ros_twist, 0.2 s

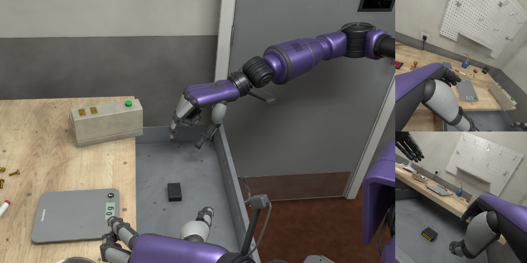R 782 164 897, 12 50 -86, 51 71 49, 50, tips 26 29 218, 26 134 219, 11 76 130, -17 70 116, -37 68 105. L 502 608 1103, 62 -61 -49, -67 -74 7, 168, tips 26 19 216, 37 -182 218, 7 -183 219, -22 -184 213, -49 -181 180. Camera 117 1032 1817, 45 -63 -63, -79 -61 5

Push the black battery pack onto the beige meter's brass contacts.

right_twist: {linear: {x: -0.028, y: 0.044, z: -0.054}, angular: {x: 0.01, y: 0.67, z: 0.02}}
right_gripper: {position: 0.050}
right_thumb: {thumb_x: 0.000, thumb_y: 0.000, thumb_z: 0.000}
right_index: {index_x: 0.000, index_y: 0.000, index_z: 0.000}
right_middle: {middle_x: 0.000, middle_y: 0.000, middle_z: 0.000}
right_ring: {ring_x: 0.000, ring_y: 0.000, ring_z: 0.000}
right_little: {little_x: 0.000, little_y: 0.000, little_z: 0.000}
left_twist: {linear: {x: 0.000, y: 0.000, z: 0.000}, angular: {x: 0.00, y: 0.00, z: 0.00}}
left_gripper: {position: 0.168}
left_thumb: {thumb_x: 0.000, thumb_y: 0.000, thumb_z: 0.000}
left_index: {index_x: 0.000, index_y: 0.000, index_z: 0.000}
left_middle: {middle_x: 0.000, middle_y: 0.000, middle_z: 0.000}
left_ring: {ring_x: 0.000, ring_y: 0.000, ring_z: 0.000}
left_little: {little_x: 0.000, little_y: 0.000, little_z: 0.000}
